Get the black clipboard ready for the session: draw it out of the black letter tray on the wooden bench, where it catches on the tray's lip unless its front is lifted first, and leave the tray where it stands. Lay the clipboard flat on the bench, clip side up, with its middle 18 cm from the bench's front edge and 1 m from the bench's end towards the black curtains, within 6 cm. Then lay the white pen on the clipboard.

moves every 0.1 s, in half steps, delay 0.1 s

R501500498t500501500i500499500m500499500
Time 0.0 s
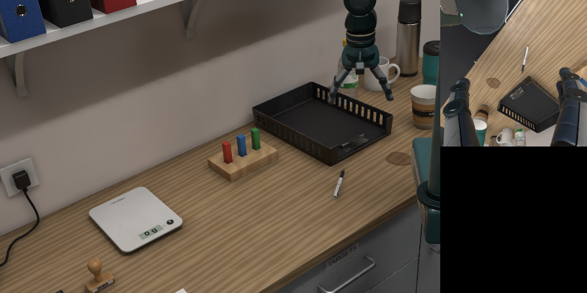C531 R561649544500600500401500516106t500437622i510562623m490562623e616579527

R505506506502502501500t500509500i500491500m500491500
R509514519503506502500t500512500i500488500m500488500
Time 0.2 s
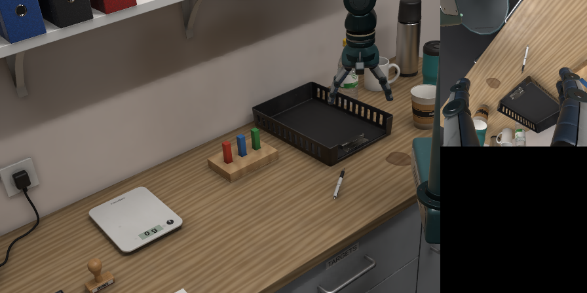C531 R561649544500600500401500516106t500438622i510561623m490561623e616579528

R518528537507514505500t500511499i500489499m500489499
R524542559509520509500t500508499i500490499m500490499
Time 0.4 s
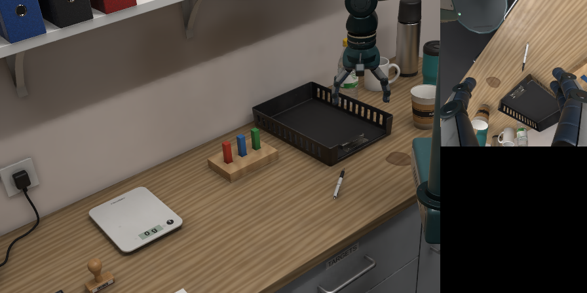C531 R562651547499600502402499520091t500446623i510552624m490552624e616579528

R528552571510524510500t500506500i500489500m500489500
R530558578512528511500t500506500i500488500m500488500
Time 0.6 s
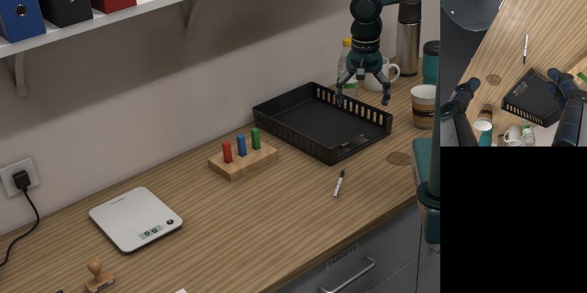C531 R565657554496600505404495528081t500451622i510546623m490546623e617579529

R532560579515528513500t500506500i500488500m500488500
R532558579516528516500t500507500i500488500m500488500
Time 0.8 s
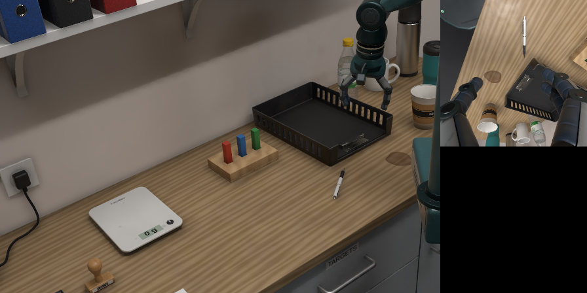C531 R568664563493599510408490538070t500454622i510539623m490539623e617580531

R530558578513528519500t500508500i500488500m500488500
R530558578514526522500t500508500i500488500m500488500
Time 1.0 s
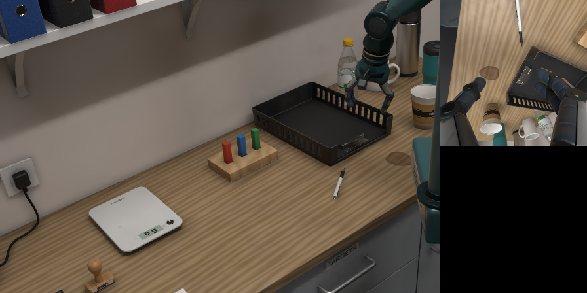C531 R571670572488598516413482546059t500458622i510532623m490532623e616580534

R531558576515526523500t500509500i500488500m500488500
R529554573516526526500t500509500i500488500m500488500
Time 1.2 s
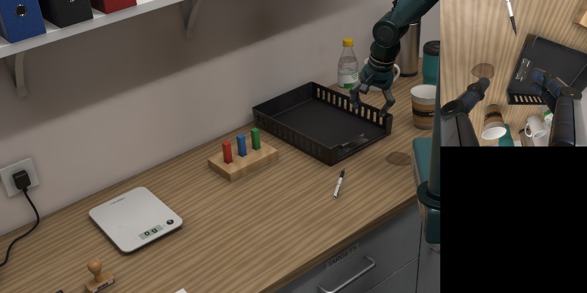C531 R575677581482596522420473553047t500463622i510525623m490525623e616582539

R526554567516524526500t500511500i500490500m500490500
R524558566514524525500t500512500i500495500m500495500
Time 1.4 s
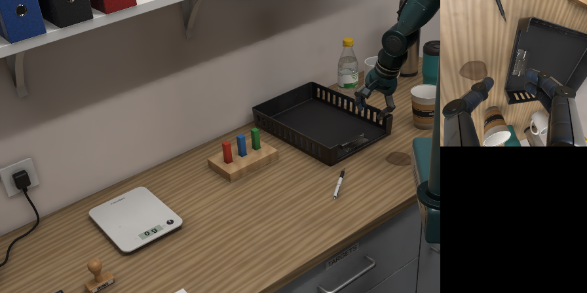C531 R577683589476592530429462559035t500469622i510518623m490518623e615584544

R516566560514524525500t500512500i500496500m500496500
R508574550514524522500t500507500i500499500m500499500
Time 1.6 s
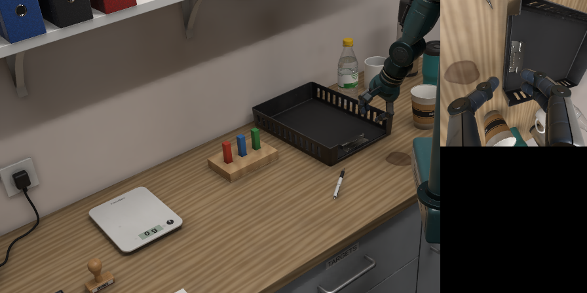C531 R579690596471588536438453563024t500476622i510515623m490515623e613588551

R501568533511518515500t500509497i500491497m500491497
R497550518507512510500t500504500i500499500m500499500
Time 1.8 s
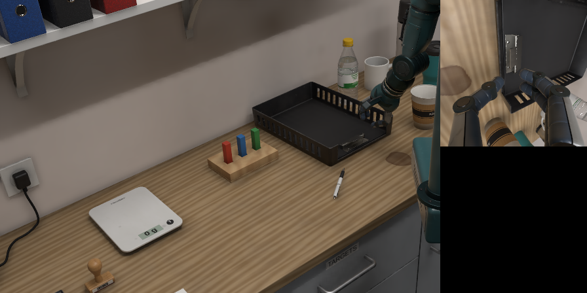C531 R580698602468585543447447566018t500481622i510514623m490514623e610594560

R498528506505508506500t500508497i500495498m500495498
Rt500514494i500490496m500490496
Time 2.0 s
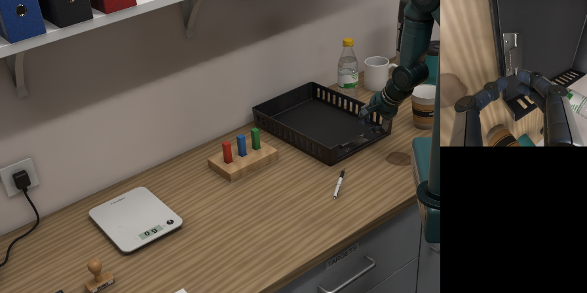C531 R579703603467583546451444567011t500485621i510511622m490511622e607599565

Rt500500501i500503501m500503501
hold
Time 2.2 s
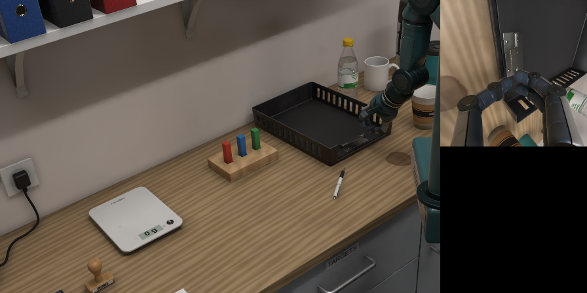C531 R579704604467582547452443567000t500493618i510506620m490506620e606601566

hold
hold
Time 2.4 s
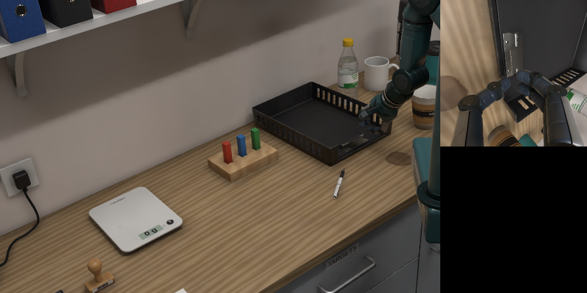C531 R579704603467582547452443567009t500488621i510511623m490511623e606601566

hold
R501498496
hold
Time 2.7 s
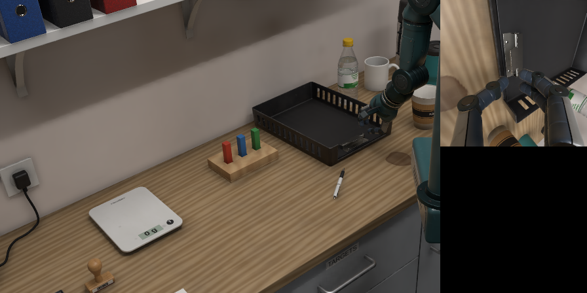C531 R579704604467582547452443567012t500486622i510513623m490513623e606601566

hold
R501500498
